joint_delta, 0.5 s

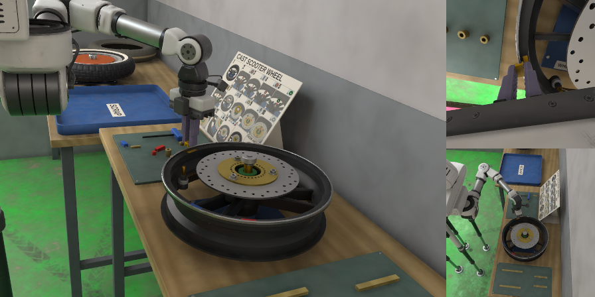R joints -86 105 90 131 79 81 -70, 580 121 132, 0 0 -100, 43 -90 0, 13. Torso joints 643. Base. Camera 249 -801 541, 38 83 -40, 92 -38 8

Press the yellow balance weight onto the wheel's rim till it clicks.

R507489527501525487494487 B500500500
